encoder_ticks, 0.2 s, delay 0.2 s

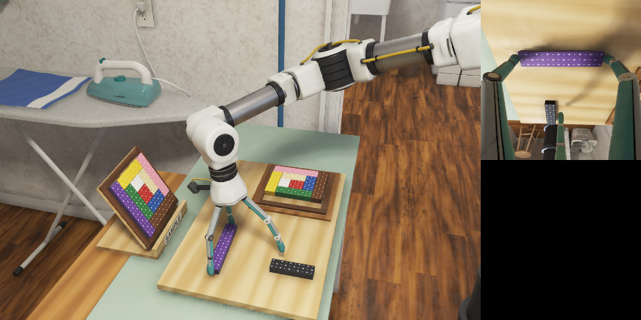R joints 65 32 -79 71 -104 86 -14, 544 -130 44, -15 3 -99, -61 -79 7, 175, tips 0 -98 198, 85 50 198, -84 48 199. Torso joints 414. Base. Camera 421 666 801, 12 -83 -54, -99 -12 -4
2784,2415,1152,2861,869,3026,1890,175,0,-98,198,85,50,198,-84,48,199,414,0,0,2048

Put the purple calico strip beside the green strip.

2783,2415,1151,2860,869,3025,1889,169,0,-94,199,78,46,201,-75,44,202,414,0,0,2048
